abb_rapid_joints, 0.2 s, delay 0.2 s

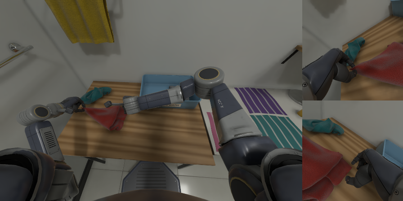R joints -5 86 -109 86 43 -59 107, 462 165 75, -1 26 -97, 99 16 3, 26, tips 15 19 124, 15 75 126, 6 43 74, -10 41 66, -21 39 59. L joints 87 27 -50 105 46 -79 -19, 447 416 98, 18 -8 -98, -98 -4 -18, 0, tips 14 -38 123, 16 -55 124, 6 -45 62, -10 -43 56, -22 -42 51. Torso joints 501. Base. Head 0 52. Camera 108 2 615, 61 0 -79, 0 -100 0
T_ROB_R: MoveAbsJ [-4.5,85.7,-109.0,85.9,42.8,-58.8,107.0], vmax, fine, tool0;
T_ROB_R: g_MoveTo 25.7;
T_ROB_R: Set_thumb [15.2,18.6,124.2];
T_ROB_R: Set_index [15.4,75.3,125.6];
T_ROB_R: Set_middle [6.1,43.5,74.1];
T_ROB_R: Set_ring [-9.8,40.7,65.7];
T_ROB_R: Set_little [-21.0,39.1,59.4];
T_ROB_L: MoveAbsJ [86.7,27.2,-49.9,105.4,46.2,-78.8,-19.1], vmax, fine, tool0;
T_ROB_L: g_MoveTo 0.0;
T_ROB_L: Set_thumb [14.0,-38.0,122.9];
T_ROB_L: Set_index [16.4,-55.4,123.6];
T_ROB_L: Set_middle [6.4,-44.8,62.4];
T_ROB_L: Set_ring [-10.1,-42.9,55.8];
T_ROB_L: Set_little [-21.8,-41.6,51.0];
Set_torso [501.3];
Set_base [0.0,0.0,0.0];
Set_head [0.0,52.0];

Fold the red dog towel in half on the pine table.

T_ROB_R: MoveAbsJ [-6.6,85.3,-110.3,83.8,42.5,-60.0,110.6], vmax, fine, tool0;
T_ROB_R: g_MoveTo 25.6;
T_ROB_R: Set_thumb [15.4,19.0,124.2];
T_ROB_R: Set_index [15.1,74.8,125.5];
T_ROB_R: Set_middle [6.3,43.4,74.1];
T_ROB_R: Set_ring [-9.9,40.6,65.2];
T_ROB_R: Set_little [-21.6,39.1,58.8];
T_ROB_L: MoveAbsJ [87.0,27.6,-50.4,105.5,46.5,-78.8,-18.7], vmax, fine, tool0;
T_ROB_L: Set_thumb [15.8,-46.0,120.1];
T_ROB_L: Set_index [17.1,-48.2,121.0];
T_ROB_L: Set_middle [6.3,-44.2,63.3];
T_ROB_L: Set_ring [-10.2,-43.2,55.4];
T_ROB_L: Set_little [-21.1,-40.9,51.3];
Set_torso [499.7];
Set_base [0.2,-0.1,0.0];
